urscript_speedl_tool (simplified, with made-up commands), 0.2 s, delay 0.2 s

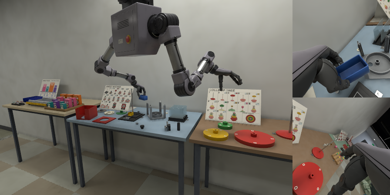R 539 171 1126, 28 92 -28, 95 -31 -7, 96, tips 15 -12 123, 26 105 124, 5 106 125, -16 106 122, -40 102 103. L -59 321 1711, 9 99 -10, -79 1 -62, 39, tips 16 -19 124, 23 -73 125, 5 -73 125, -12 -43 56, -28 -40 51. Base. Camera 524, -1 20 98, 100 4 0

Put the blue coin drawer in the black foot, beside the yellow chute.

right: speedl(in_tool([0.000, 0.000, 0.000, 0.00, 0.00, 0.00]), a=5)
right: rq_move(0)
right: set_thumb([0.000, 0.000, 0.000])
right: set_index([0.000, 0.000, 0.000])
right: set_middle([0.000, 0.000, 0.000])
right: set_ring([0.000, 0.000, 0.000])
right: set_little([0.000, 0.000, 0.000])
left: speedl(in_tool([0.000, 0.000, 0.000, 0.00, 0.00, 0.00]), a=5)
left: rq_move(190)
left: set_thumb([0.000, 0.000, 0.000])
left: set_index([0.000, 0.000, 0.000])
left: set_middle([0.000, 0.000, 0.000])
left: set_ring([0.000, 0.000, 0.000])
left: set_little([0.000, 0.000, 0.000])
set_base([0.005, 0.034, 0.07])
